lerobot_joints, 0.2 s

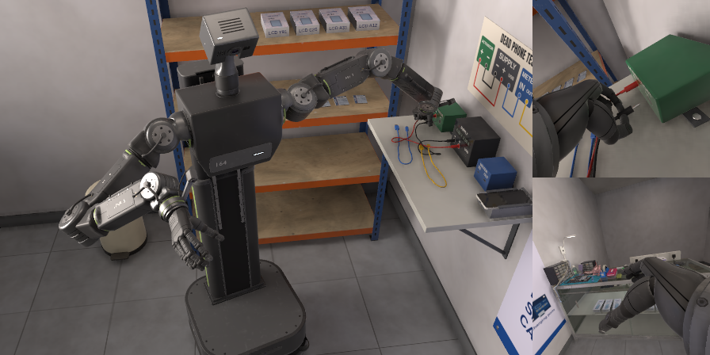R joints 31 57 -15 138 31 -67 98, 517 -205 296, 60 61 -52, 80 -52 30, 81, tips 13 -10 103, 18 89 104, 3 90 105, -11 90 102, -24 88 86. L joints 48 109 -116 58 96 -48 129, -33 827 27, 7 24 -97, 97 -26 0, 1, tips 16 -28 90, 17 -46 91, 6 -37 53, -8 -36 47, -18 -35 43. Torso joints 714. Base. Camera 1234 -362 1026, -74 29 -60, 39 92 -4
{"right_j1.pos": 30.9, "right_j2.pos": 57.0, "right_j3.pos": -14.6, "right_j4.pos": 137.6, "right_j5.pos": 31.3, "right_j6.pos": -66.5, "right_j7.pos": 98.2, "right_grip.pos": 100, "right_thumb_x.pos": 12.5, "right_thumb_y.pos": -10.3, "right_thumb_z.pos": 103.3, "right_index_x.pos": 17.8, "right_index_y.pos": 89.0, "right_index_z.pos": 104.3, "right_middle_x.pos": 3.3, "right_middle_y.pos": 89.6, "right_middle_z.pos": 105.3, "right_ring_x.pos": -10.6, "right_ring_y.pos": 89.9, "right_ring_z.pos": 102.2, "right_little_x.pos": -23.7, "right_little_y.pos": 87.8, "right_little_z.pos": 85.8, "left_j1.pos": 48.1, "left_j2.pos": 108.7, "left_j3.pos": -115.5, "left_j4.pos": 57.9, "left_j5.pos": 95.9, "left_j6.pos": -48.0, "left_j7.pos": 128.8, "left_grip.pos": 1, "left_thumb_x.pos": 15.8, "left_thumb_y.pos": -28.1, "left_thumb_z.pos": 90.3, "left_index_x.pos": 16.7, "left_index_y.pos": -45.7, "left_index_z.pos": 91.4, "left_middle_x.pos": 5.7, "left_middle_y.pos": -37.4, "left_middle_z.pos": 52.8, "left_ring_x.pos": -8.1, "left_ring_y.pos": -36.0, "left_ring_z.pos": 46.7, "left_little_x.pos": -18.3, "left_little_y.pos": -35.1, "left_little_z.pos": 42.5, "t1.pos": 713.5, "forward.pos": 0.0, "left.pos": 0.0, "turn_left.pos": 0.0}

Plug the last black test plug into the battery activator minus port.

{"right_j1.pos": 30.9, "right_j2.pos": 57.0, "right_j3.pos": -14.6, "right_j4.pos": 137.6, "right_j5.pos": 31.3, "right_j6.pos": -66.5, "right_j7.pos": 98.2, "right_grip.pos": 100, "right_thumb_x.pos": 12.5, "right_thumb_y.pos": -10.3, "right_thumb_z.pos": 103.3, "right_index_x.pos": 17.8, "right_index_y.pos": 89.0, "right_index_z.pos": 104.3, "right_middle_x.pos": 3.3, "right_middle_y.pos": 89.6, "right_middle_z.pos": 105.3, "right_ring_x.pos": -10.6, "right_ring_y.pos": 89.9, "right_ring_z.pos": 102.2, "right_little_x.pos": -23.7, "right_little_y.pos": 87.8, "right_little_z.pos": 85.8, "left_j1.pos": 48.1, "left_j2.pos": 108.7, "left_j3.pos": -115.5, "left_j4.pos": 57.9, "left_j5.pos": 95.9, "left_j6.pos": -48.0, "left_j7.pos": 128.8, "left_grip.pos": 0, "left_thumb_x.pos": 17.4, "left_thumb_y.pos": -38.5, "left_thumb_z.pos": 86.0, "left_index_x.pos": 17.6, "left_index_y.pos": -35.6, "left_index_z.pos": 85.0, "left_middle_x.pos": 5.7, "left_middle_y.pos": -37.5, "left_middle_z.pos": 52.8, "left_ring_x.pos": -8.2, "left_ring_y.pos": -35.8, "left_ring_z.pos": 46.9, "left_little_x.pos": -17.8, "left_little_y.pos": -34.4, "left_little_z.pos": 43.1, "t1.pos": 713.5, "forward.pos": 0.0, "left.pos": 0.0, "turn_left.pos": 0.0}
